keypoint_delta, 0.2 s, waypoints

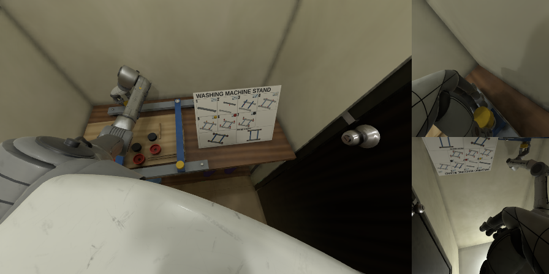R 282 527 -152, 49 -82 28, -60 -9 80, 104, tips 9 -10 133, 25 112 135, 7 113 135, -11 113 131. L -477 635 635, -1 100 0, 99 1 -10, 32, tips 14 -26 135, 26 -73 136, 7 -74 136, -11 -43 71. Base. Camera 719, 0 85 53, 100 0 0

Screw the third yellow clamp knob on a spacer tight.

R500500500t500500500i500500500m500500500r500500500 L501501500479499494519499507t503472491i498515495m499513494r500500497 B500500500
